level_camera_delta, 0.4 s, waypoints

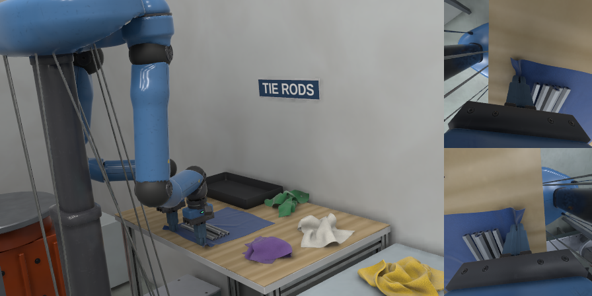R -133 671 1628, 0 100 0, -80 0 -59, 2. L -240 671 1774, 0 100 0, 80 0 60, 2. Base. Camera 1544, -2 22 98, 100 9 0

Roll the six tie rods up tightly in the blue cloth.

R502504502499500499503 L502502502501499501503 B500500500
